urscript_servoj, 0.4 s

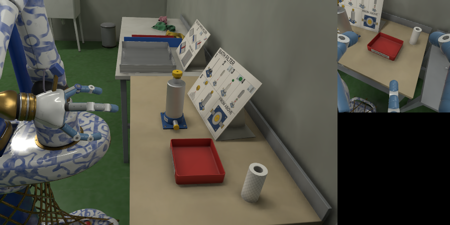R joints 105 1 3 132 57 97 -27, 226 -223 336, 91 29 -31, 17 -91 -38, 116, tips 0 -67 147, 57 33 147, -57 33 147. Torso joints 564. Base. Camera 271 -787 691, 18 82 -54, 98 -18 6
servoj([1.8342, 0.0188, 0.0603, 2.3103, 0.9868, 1.6998, -0.4704])
rq_move(47)
set_thumb([0.000, -0.067, 0.147])
set_index([0.057, 0.033, 0.147])
set_middle([-0.057, 0.033, 0.147])
set_torso([0.564])
set_base([0.000, 0.000, 0.0000])

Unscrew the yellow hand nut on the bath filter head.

servoj([1.4873, 0.1355, 0.2813, 2.0527, 0.7617, 1.5602, 0.5016])
rq_move(97)
set_thumb([0.000, -0.056, 0.147])
set_index([0.042, 0.024, 0.147])
set_middle([-0.042, 0.024, 0.147])
